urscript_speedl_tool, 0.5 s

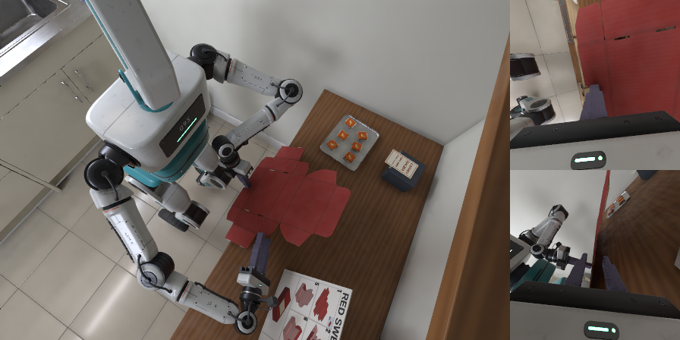R 71 928 133, 24 20 95, 50 81 -30, 38. L 14 1036 373, 35 91 -20, 79 -41 -47, 0. Base. Camera 1785, 4 92 39, 100 -4 0

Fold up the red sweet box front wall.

speedl(in_tool([0.062, -0.004, 0.146, 0.01, -0.02, 0.04]), a=5) # right
rq_move(195) # right
speedl(in_tool([0.000, 0.000, 0.000, 0.00, 0.00, 0.00]), a=5) # left
rq_move(254) # left
set_base([0.000, 0.000, 0.000])
